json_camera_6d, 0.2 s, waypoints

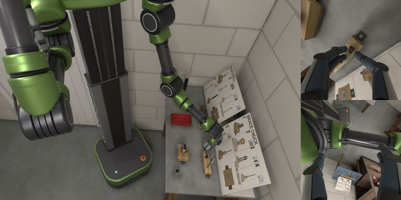R -323 -186 557, -4 63 78, 49 69 -53, 126, tips 0 -75 146, 12 74 147, -12 74 147. L 369 322 1287, -22 74 64, 84 -19 50, 16, tips 0 17 144, 12 -16 146, -12 -17 146. Camera 2034, 4 -63 -78
{"right": {"position": [-0.323, -0.186, 0.557], "rotation": [0.873, -0.355, 0.336, 0.486, 0.693, -0.533], "gripper": 0.126, "thumb": [0.000, -0.075, 0.146], "index": [0.012, 0.074, 0.147], "middle": [-0.012, 0.074, 0.147]}, "left": {"position": [0.369, 0.322, 1.287], "rotation": [-0.495, -0.646, 0.581, 0.842, -0.190, 0.505], "gripper": 0.016, "thumb": [0.000, 0.017, 0.144], "index": [0.012, -0.016, 0.146], "middle": [-0.012, -0.017, 0.146]}}

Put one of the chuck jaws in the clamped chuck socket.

{"right": {"position": [-0.323, -0.186, 0.557], "rotation": [0.878, -0.348, 0.330, 0.477, 0.696, -0.536], "gripper": 0.126, "thumb": [0.000, -0.075, 0.146], "index": [0.012, 0.074, 0.147], "middle": [-0.012, 0.074, 0.147]}, "left": {"position": [0.368, 0.327, 1.294], "rotation": [-0.486, -0.649, 0.584, 0.847, -0.185, 0.499], "gripper": 0.023, "thumb": [0.000, 0.020, 0.145], "index": [0.012, -0.020, 0.147], "middle": [-0.012, -0.020, 0.146]}}
